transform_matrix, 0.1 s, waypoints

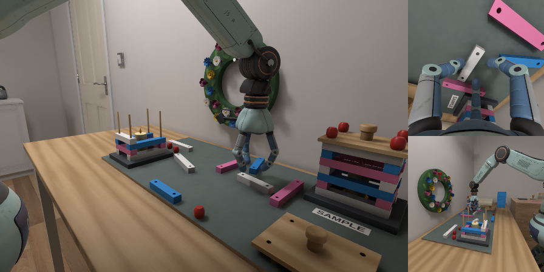R 527 -210 63, 1 1 -100, 100 -10 0, 47, tips 0 -31 147, 27 16 147, -27 15 147. Base. Camera 53 -525 283, 67 70 -25, 73 -69 1
matrix: 0.096 0.995 0.005 0.527 0.995 -0.096 0.007 -0.210 0.008 0.005 -1.000 0.063; gripper: 0.047; thumb: 0.000 -0.031 0.147; index: 0.027 0.016 0.147; middle: -0.027 0.015 0.147
base: 0.000 0.000 0.000

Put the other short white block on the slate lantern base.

matrix: 0.096 0.995 0.008 0.527 0.995 -0.096 0.005 -0.209 0.005 0.007 -1.000 0.064; gripper: 0.046
